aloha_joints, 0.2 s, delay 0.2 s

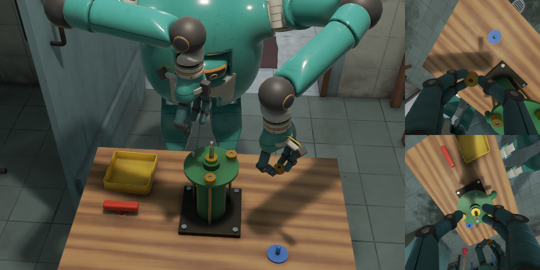R joints 146 49 -94 88 -57 88 97, 492 -32 305, -3 2 -100, -86 50 3, 34, tips 0 -26 145, 12 25 146, -12 25 146. L joints 143 56 -114 89 -60 81 -7, 536 167 203, -8 13 -99, 52 -84 -15, 15, tips 0 16 144, 12 -16 146, -12 -16 146. Torso joints 373. Base. Camera 1347 -26 1049, -74 1 -67, 3 100 -1
[2.502, 0.981, -1.987, 1.556, -1.052, 1.419, -0.125, 0.12, 0.000, 0.016, 0.144, 0.012, -0.016, 0.146, -0.012, -0.016, 0.146, 2.552, 0.854, -1.637, 1.533, -0.990, 1.544, 1.687, 0.27, 0.000, -0.026, 0.145, 0.012, 0.025, 0.146, -0.012, 0.025, 0.146, 0.373, 0.000, 0.000, 0.000]

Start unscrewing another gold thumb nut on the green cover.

[2.304, 1.009, -2.056, 1.504, -1.143, 1.255, -0.062, 0.00, 0.000, -0.010, 0.131, 0.012, 0.004, 0.137, -0.012, 0.006, 0.136, 2.518, 0.623, -1.649, 1.404, -0.988, 1.460, 1.757, 0.27, 0.000, -0.026, 0.145, 0.012, 0.025, 0.146, -0.012, 0.025, 0.146, 0.374, 0.000, 0.000, 0.000]
